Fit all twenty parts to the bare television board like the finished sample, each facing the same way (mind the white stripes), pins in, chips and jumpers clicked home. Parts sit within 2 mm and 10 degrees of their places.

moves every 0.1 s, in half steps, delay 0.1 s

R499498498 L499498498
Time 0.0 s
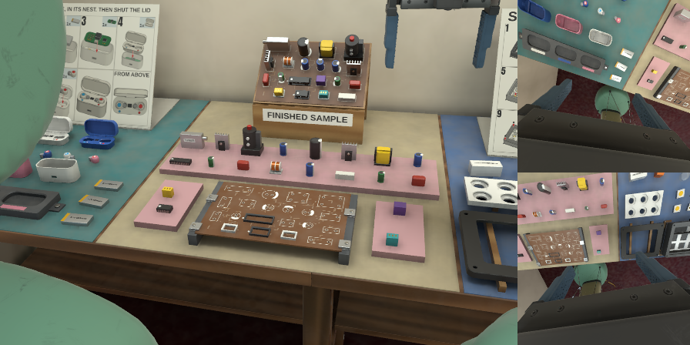C532 R560564421500600500599500488110e634563335 L397571448500600500599500488110e297569394

R499500498
R498504500e497494505
R496520501500502500500e501486494
R493542502500504500500e503482488
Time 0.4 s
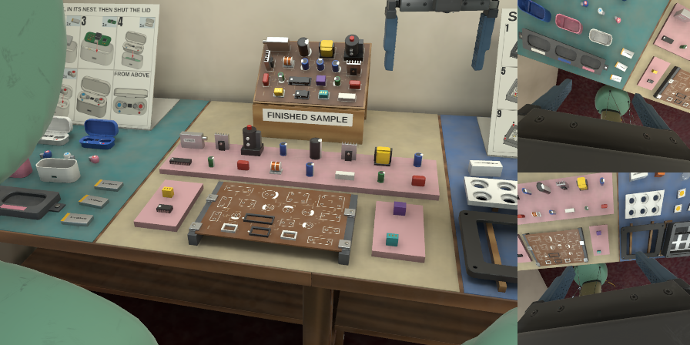C532 R560565421500600500599500487110e634562335 L397571448500600500599500488110e297569394

R493568504500506500500e505498489
R492590506502506500460e506524493
R492606506502506500460e505538497
R492614506500508500460e504540499
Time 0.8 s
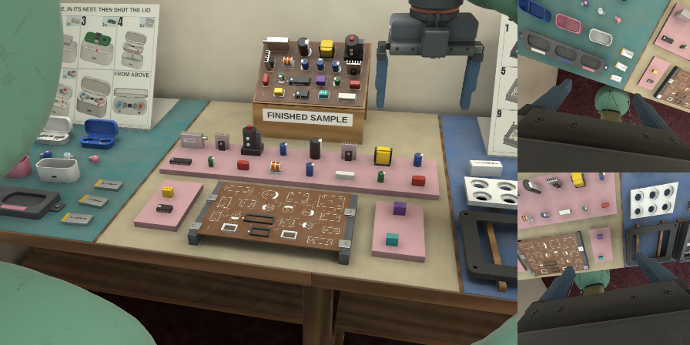C532 R558583423500600500599500483110e636562331 L397571448500600500599500488110e297569394

R492616506500508500460e501542504
R492614506500506500460e501538504
R493608504502506500464
R493594504502504500500
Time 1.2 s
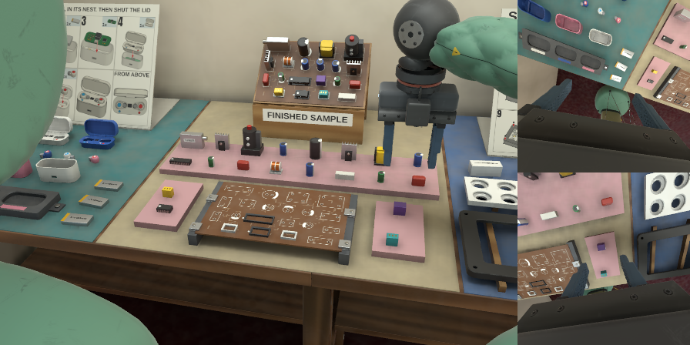C532 R557609425500600499597500478047e637570329 L397571448500600500599500488110e297569394

R493572502500504500500
R495548503
R498524501
hold
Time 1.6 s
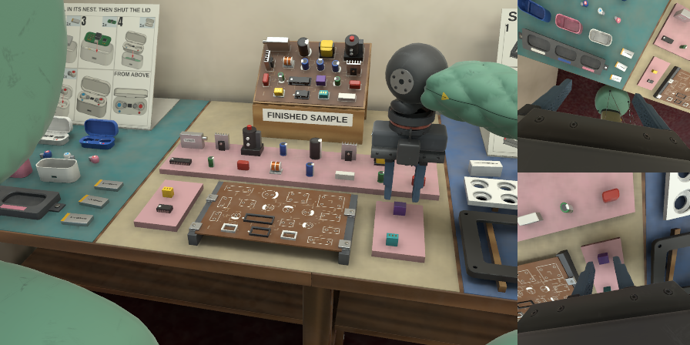C532 R556624426500600499597500475034e637576329 L397571448500600500599500488110e297569394

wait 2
R499496498
hold
R497494497
hold
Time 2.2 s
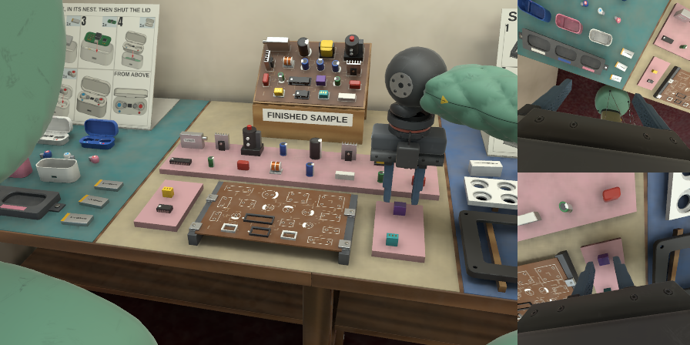C532 R556624426500600500597500475034e637577329 L397571448500600500599500488110e297569394

R499494498
hold
hold
R500504498
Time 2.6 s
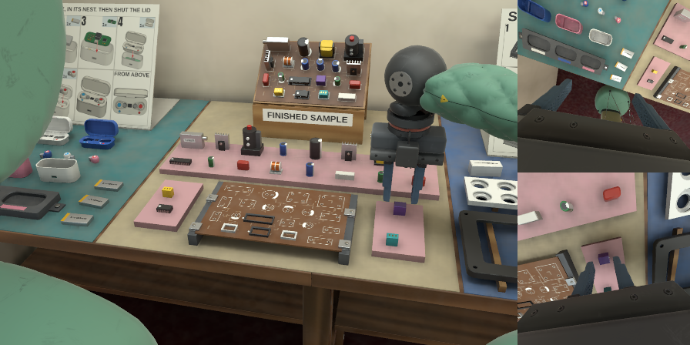C532 R555624425500600500597500475034e637577329 L397571448500600500599500488110e297569394

R500512498502500500500
R500516500
R500516500
R499514498
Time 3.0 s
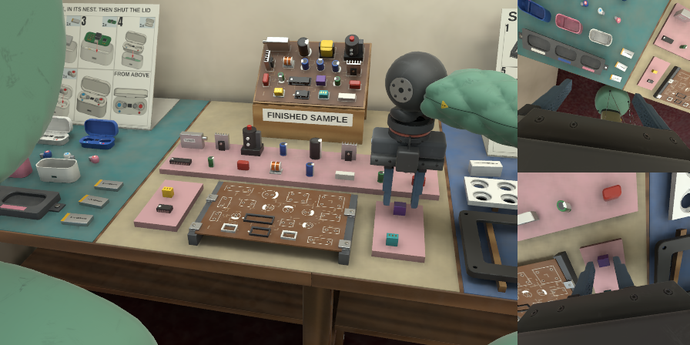C532 R556626426500600500597500475034e637578329 L397571448500600500599500488110e297569394

R499510498
hold
hold
R499496498500500498466
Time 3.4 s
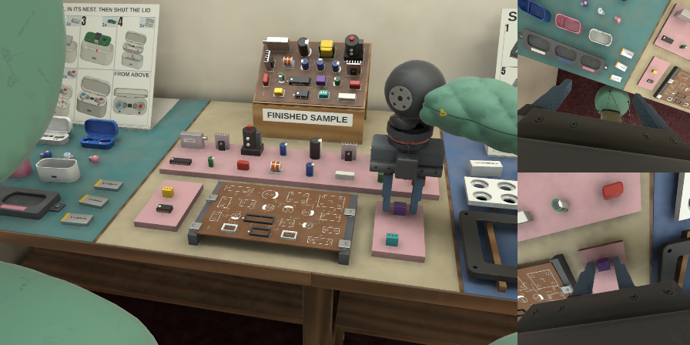C532 R556629426500600500597500475034e637579329 L397571448500600500599500488110e297569394

hold
hold
hold
hold
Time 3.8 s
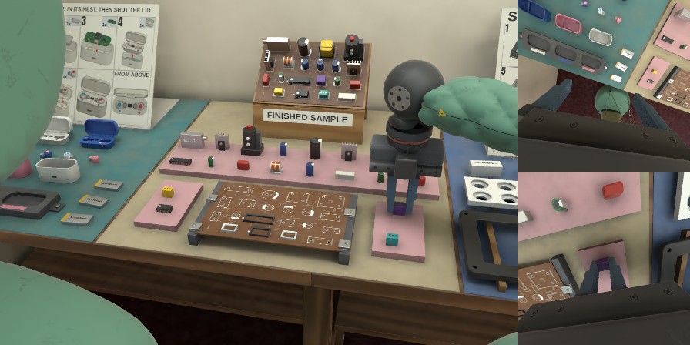C532 R556629426500600500597500475019e637578329 L397571448500600500599500488110e297569394

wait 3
R500484498
R497470497
R483460496e493484521
R463458493
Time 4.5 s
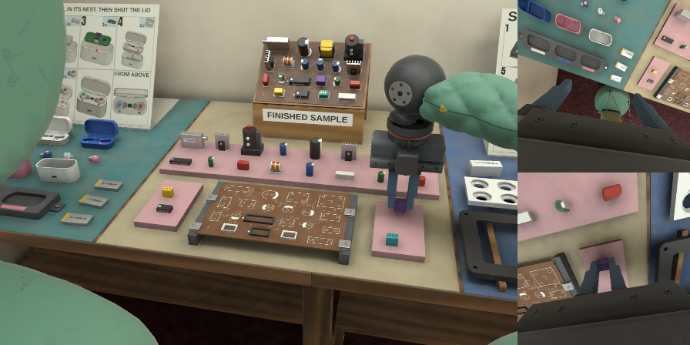C532 R556626426500600501597500475019e637578329 L397571448500600500599500488110e297569394

R437470489
R411486485
R394496480
R386498478
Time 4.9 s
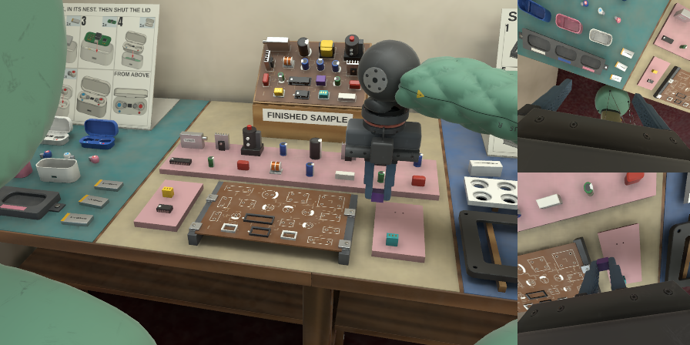C532 R543621423501600501597499475019e634575337 L397571448500600500599500488110e297570394

R386498478e457500582
R390500477500502502500e451498581
R406504481e456502570
R426508484
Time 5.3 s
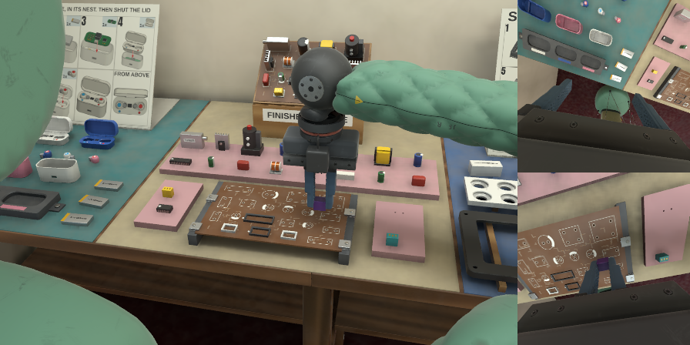C532 R518621419501600500597499475019e625575353 L397571448500600500599500488110e297569394

R457508492
R481506495
R497502497
hold
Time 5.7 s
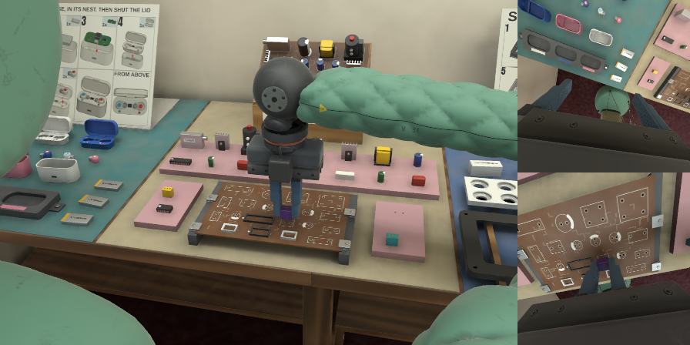C532 R507623417500600500597500474019e619576361 L397571448500600500599500488110e297569394

hold
hold
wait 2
R502498499
hold
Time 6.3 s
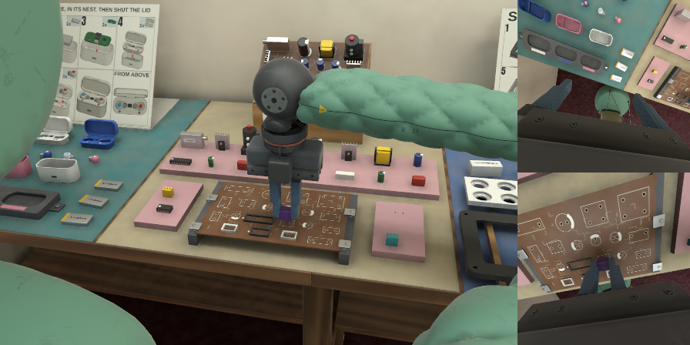C532 R507623417500600500597500474019e619576362 L397571448500600500599500488110e297569394

hold
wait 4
R501500496502498499500
R501504496504498499500
R500506498
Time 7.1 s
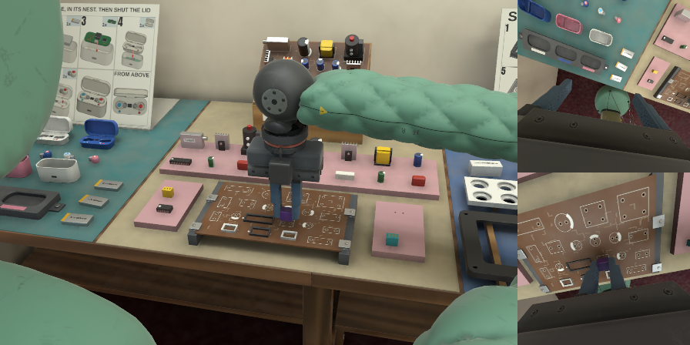C532 R507624417501600501597500475019e619576361 L397571448500600500599500488110e297569394

R500508498
R500508498
R500506498
R500502498
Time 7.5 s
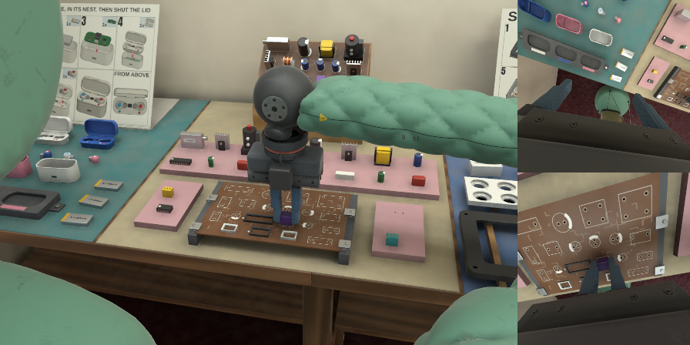C532 R507626417501600502597500475019e620577361 L397571448500600500599500488110e297569394

hold
hold
R500500498500500500515
R500500498500500500508
hold
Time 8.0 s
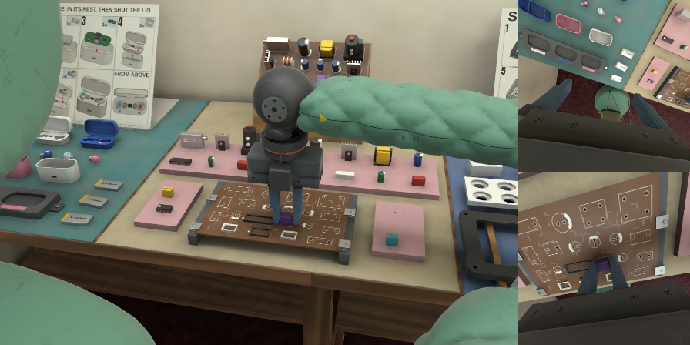C532 R507626417501600502597500475032e620577361 L397571448500600500599500488110e297569394

hold
hold
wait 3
R500484498
R500470500
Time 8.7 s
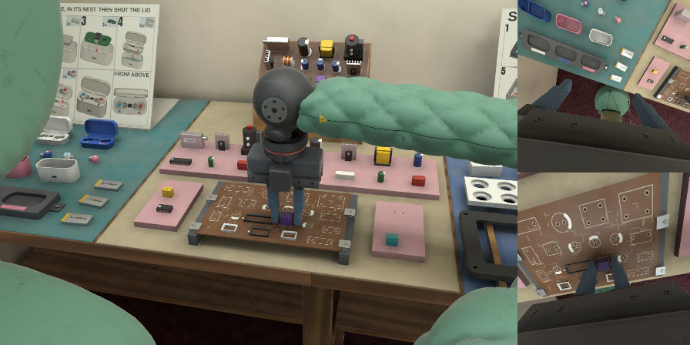C532 R507626417501600502597500475027e620577361 L397571448500600500599500488110e297569394

R493460511
R481458526
R465470551
R451488573
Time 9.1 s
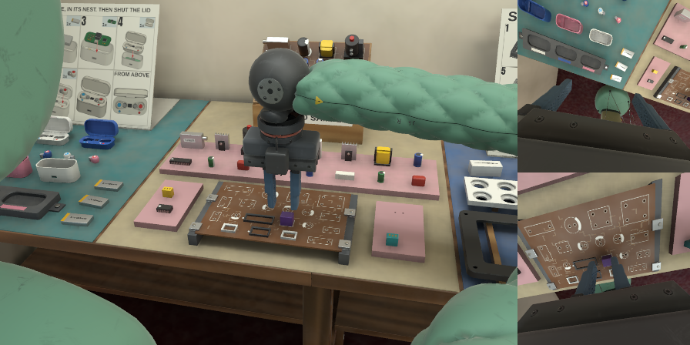C532 R505619420501600502597500475027e617574364 L397571448500600500599500488110e297569394

R440500593e427502579
R434506601500500500500e416498582
R429508606
R429510606500500502500
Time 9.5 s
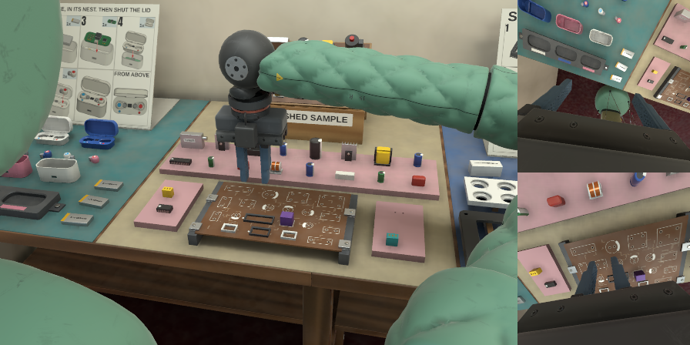C532 R492619440501600501597500475027e603573380 L397571448500600500599500488110e297569394

R434510603
R439512596
R448512580502502500500
R461510560
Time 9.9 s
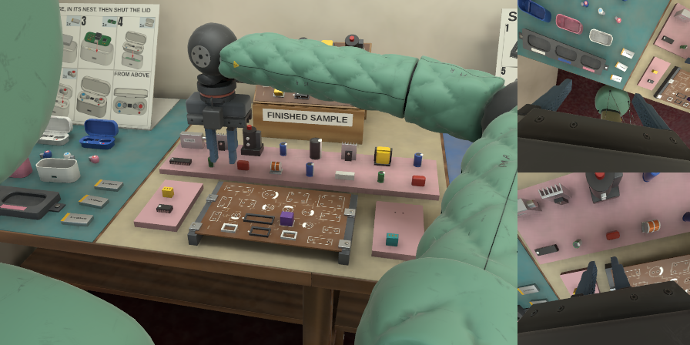C532 R477621463500600500597500475027e583574395 L397571448500600500599500488110e298569394

R479506536502500500500
R492502515
R499500504
hold
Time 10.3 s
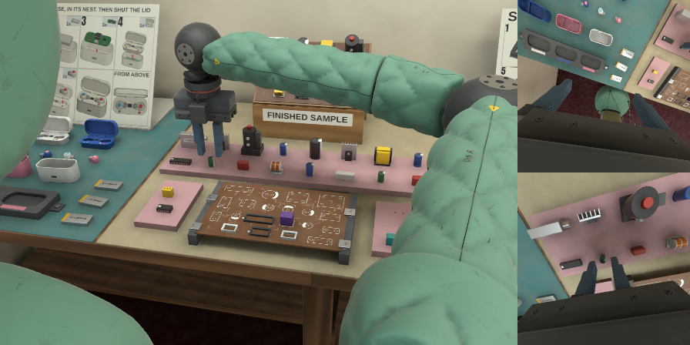C532 R471624472500600500597500475027e575575400 L397571448500600500599500488110e298569394

hold
R500504498
R500510498
R503516497
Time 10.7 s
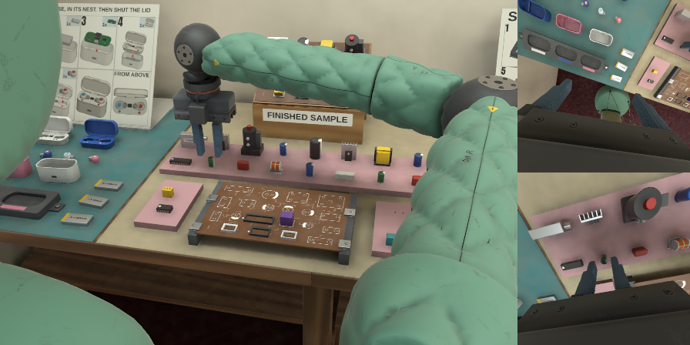C532 R471624473500600500597500475027e574576400 L397571448500600500599500488110e297569394

R503516497
R502512499
R500506498
hold
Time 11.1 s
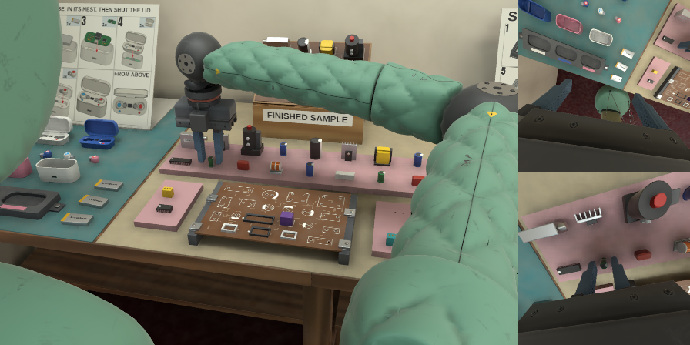C532 R471628473500600500597500475027e575578400 L397571448500600500599500488110e298569394

hold
R502498499500500500473
hold
hold
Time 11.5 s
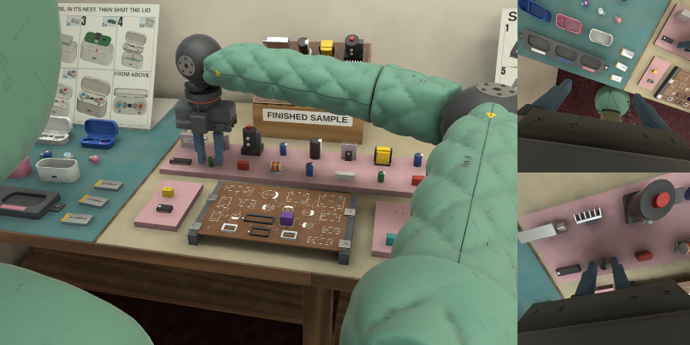C532 R471629473500600500597500475019e575578400 L397571448500600500599500488110e298569394

hold
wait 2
R500488498
R501480496500502500500
R504472484500510500500
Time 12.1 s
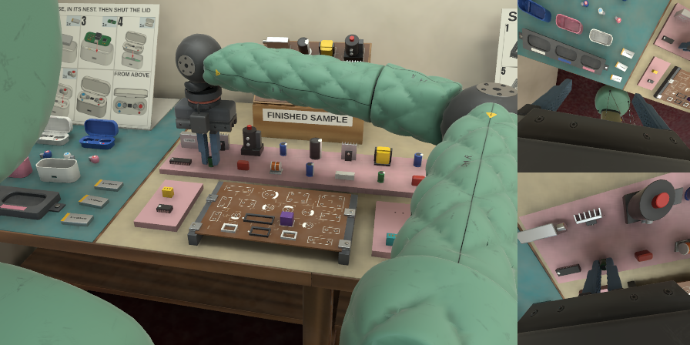C532 R471628473500600500597500475011e575578400 L397571448500600500599500488110e298569394

R509466471500524500500
R516466452500542500500
R520472433500558500500
R527482416500576502500e546498472
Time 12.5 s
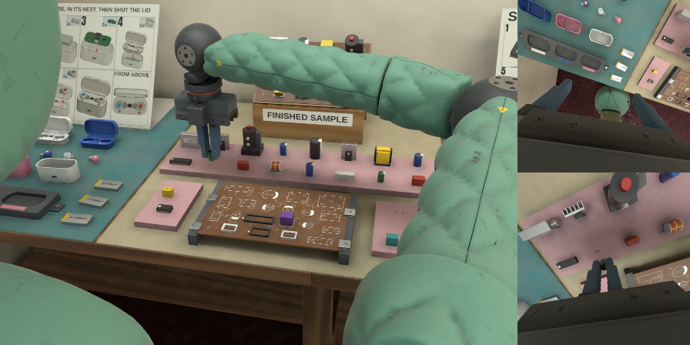C532 R472622467500600500590500457011e578575398 L397571448500600500599500488110e298569394

R529494408500584502500e549502469
R530498402500590500500e552508465
R531500398498592500500e548510464
R529500404498586501500e545508466
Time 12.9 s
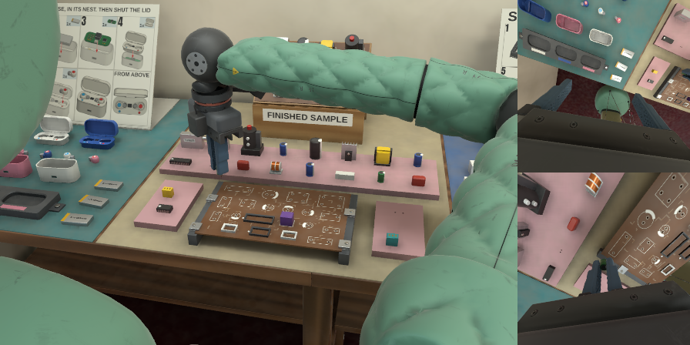C532 R478620447500600501548501412011e591574390 L397571448500600500599500488110e297569394

R526502412500580502500e541508467
R522506425500566500500e531506473
R518510443498552500500e523512481
R510508465498532501500e513512489
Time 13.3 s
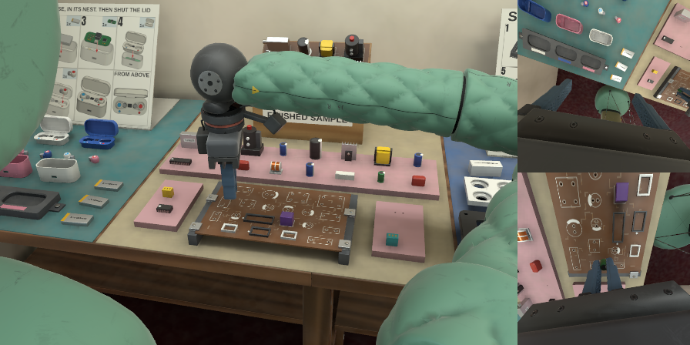C532 R484621428500600501491501400011e601574382 L397571448500600500599500488110e297569394

R506508483498516500500e505508497
hold
hold
hold
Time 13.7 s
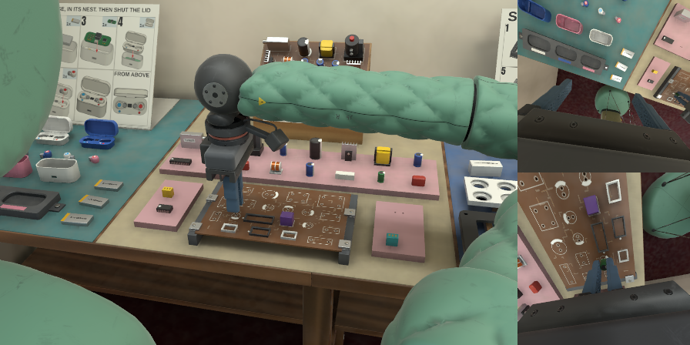C532 R485623424501600500475500403011e603575380 L397571448500600500599500488110e297569394

R501500496
R501502496
R500506498
R500508498
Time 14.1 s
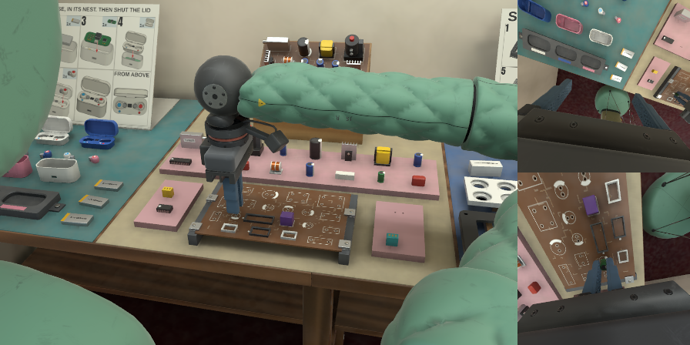C532 R485624424501600500475500403011e603575380 L397571448500600500599500488110e297569394

R502508499
R502506499
hold
hold
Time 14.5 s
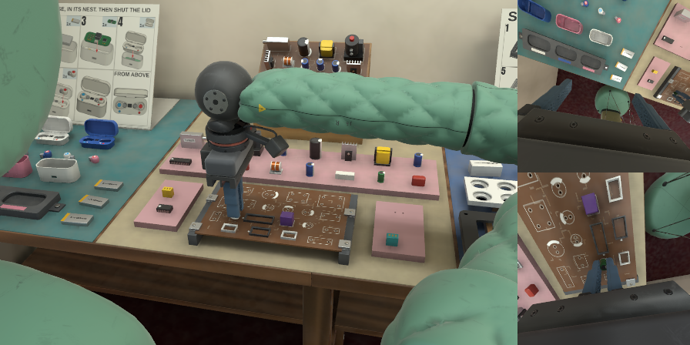C532 R485626424501600500475500403011e603576380 L397571448500600500599500488110e297569394

R500498498502500500515
R500498498502500500509
hold
hold
hold
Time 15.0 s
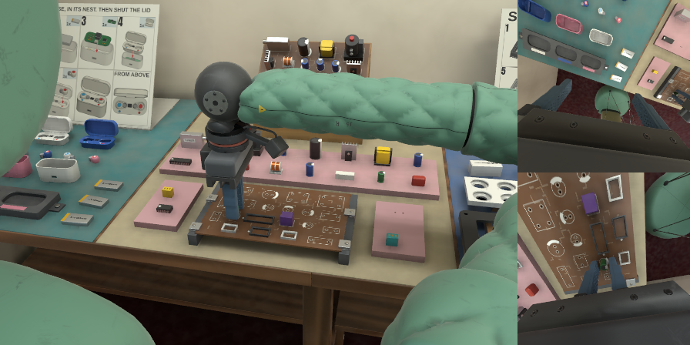C532 R485626424501600501475501403020e603576380 L397571448500600500599500488110e297569394

hold
R500484498
R498472500
R486466509
R468466521500500500506
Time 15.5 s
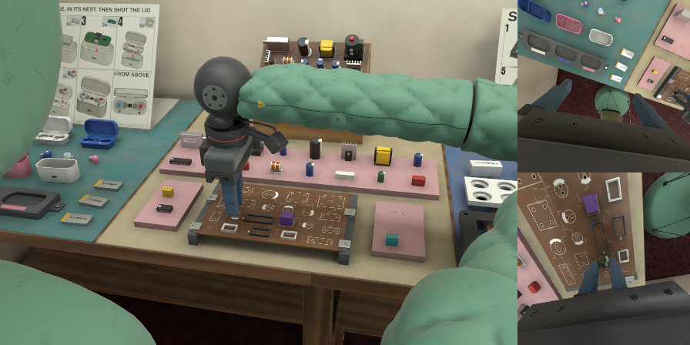C532 R485623424500600501475501403020e603575380 L397571448500600500599500488110e297569394

R444478536
R424496549
R411508561e408502566
R411512561
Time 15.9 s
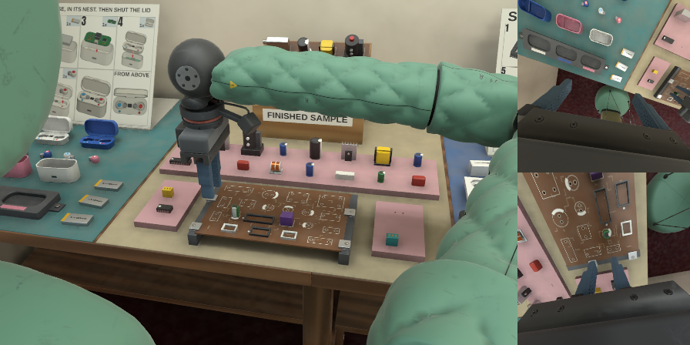C532 R473619432501600500475500403026e591573390 L397571448500600500599500488110e297569394

R419514552501498502500
R434516542
R458514527
R483508510
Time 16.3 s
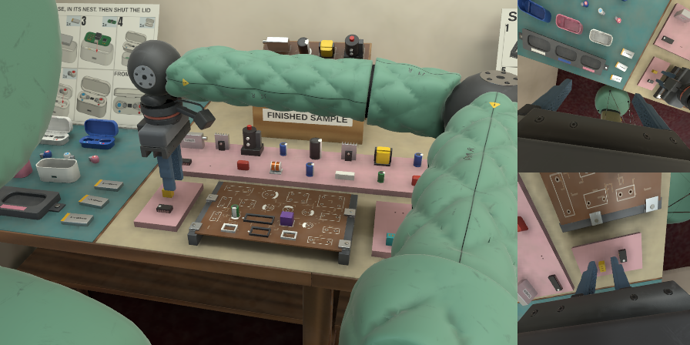C532 R455623444500600500476500403026e573574401 L397571448500600500599500487110e298570394

R497504503
hold
hold
hold
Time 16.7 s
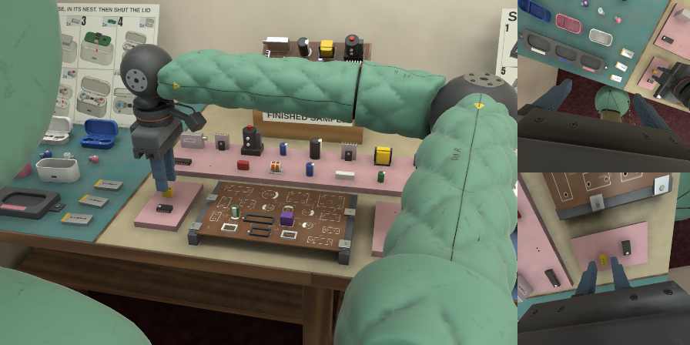C532 R453625446500600500476500403026e571575402 L397571448500600500599500488110e298570394

R501502496
R501508496500502500500
R500514498
R500516498
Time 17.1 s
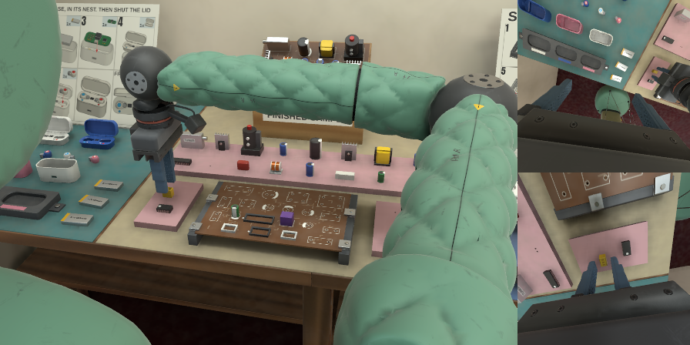C532 R452626446500600500475500403026e571575402 L397571448500600500599500488110e298570394

R502510499
R502504499
hold
hold
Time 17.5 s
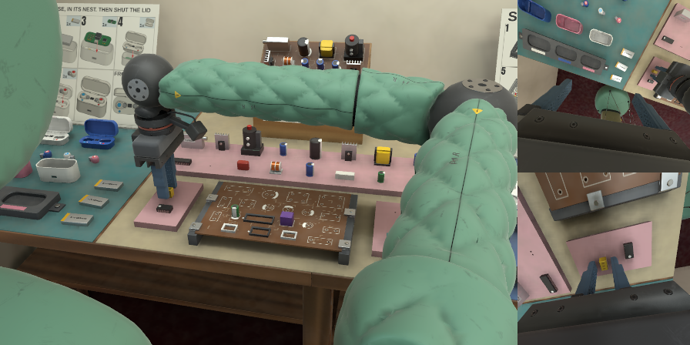C532 R453629446500600500475500403026e571577402 L397571448500600500599500488110e298570394

R500498498500500500474
hold
hold
hold
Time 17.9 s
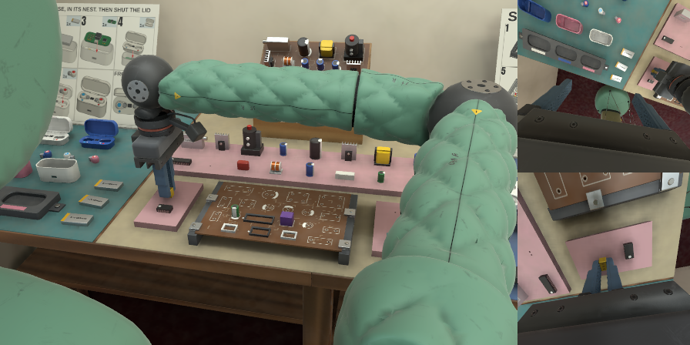C532 R452629446500600500475500403011e571577402 L397571448500600500599500488110e298570394

hold
hold
R506482493
R512468486
R528460470
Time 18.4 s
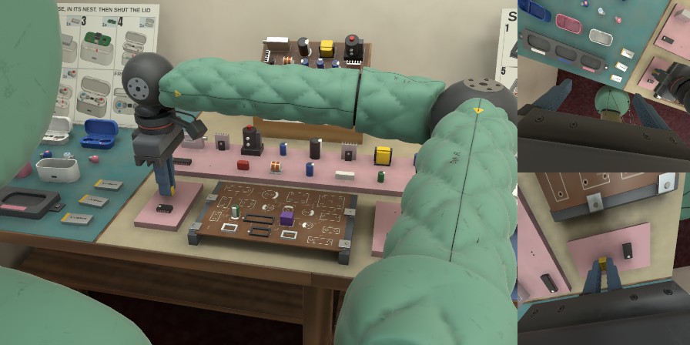C532 R453627446500600500475500403011e571577402 L397571448500600500599500488110e298570394

R547462452
R563474435
R575488421
R580500419
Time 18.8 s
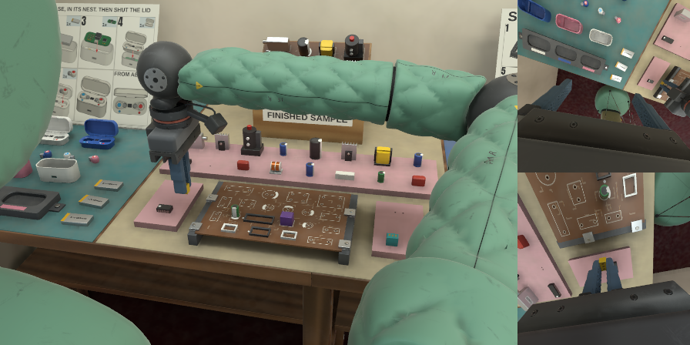C532 R464621434500600501475501403011e582574396 L397571448500600500599500488110e298570394

R577506420
R567510430e564510450
R553510441e552508457
R534506463e531506473
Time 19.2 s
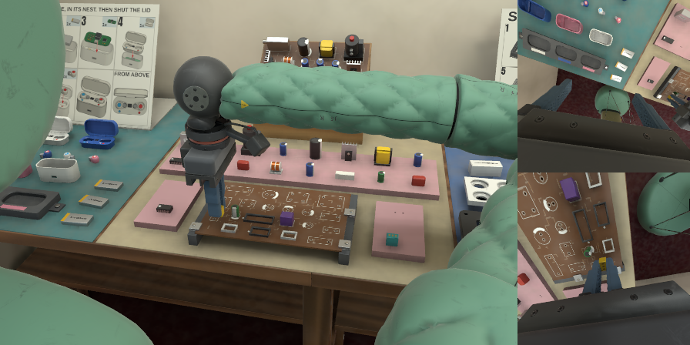C532 R480622418500600501475501403011e599575384 L397571448500600500599500488110e298570394

R516504483
R505502495
hold
hold
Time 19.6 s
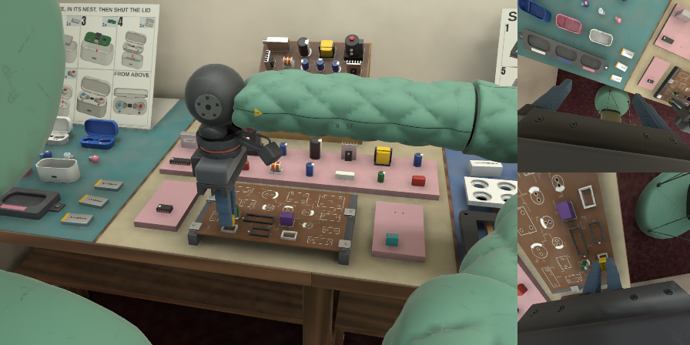C532 R483624415500600500475500403011e603575380 L397571448500600500599500488110e298570394

hold
R503500497
R503504497
R500506498
R500506498
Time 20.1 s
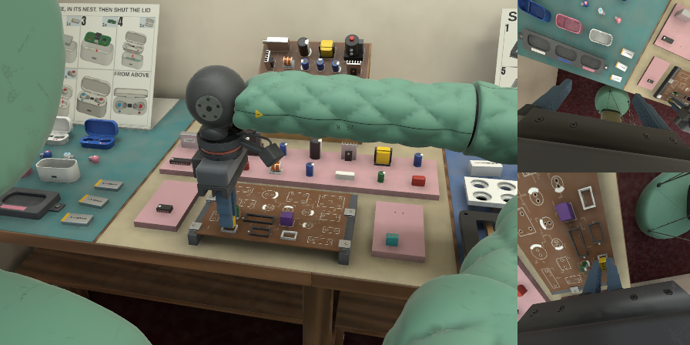C532 R483624415500600500475500403011e603575379 L397571448500600500599500488110e298570394

R500506498
R501508496
hold
hold
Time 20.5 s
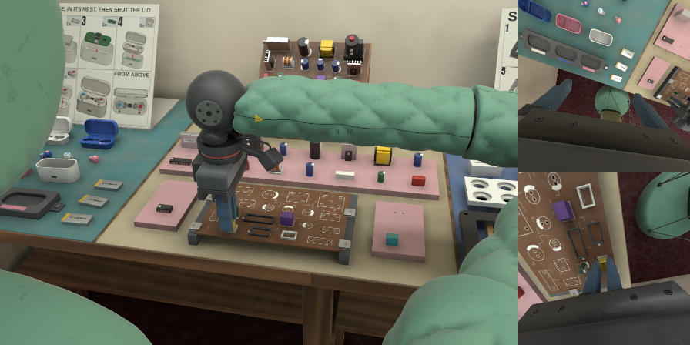C532 R483626415500600500475500403011e603576379 L397571448500600500599500488110e298570394

R500500498
R500498498
R500496498
R500494498502500500500
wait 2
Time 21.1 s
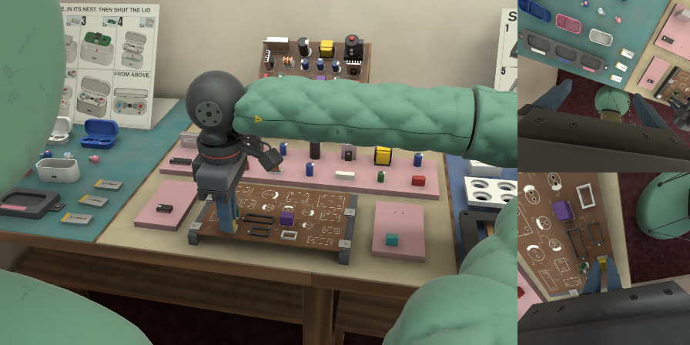C532 R483626415500600500475501403011e603576379 L397571448500600500599500488110e298570394

R500494498500500500515
R500494498500500500508
hold
hold
hold
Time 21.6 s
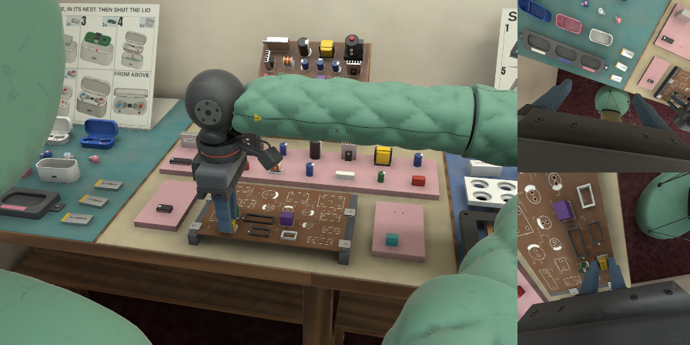C532 R483625415500600500475500403019e603576380 L397571448500600500599500488110e298570394

hold
R503484497
R500472498
R486468507
R469470519500500500509
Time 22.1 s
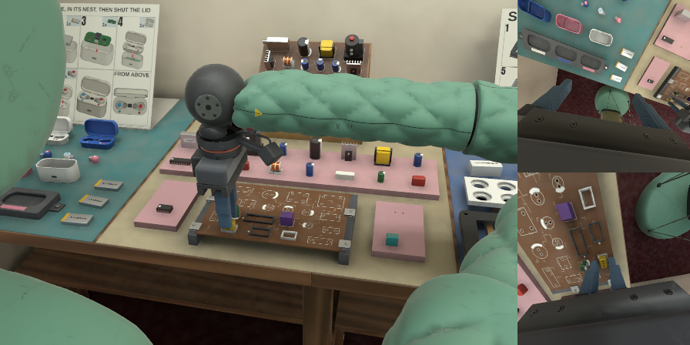C532 R483623415500600500475500403019e603575380 L397571448500600500599500488110e298570394

R446482534
R429496545
R422510549
R417516552e416510558
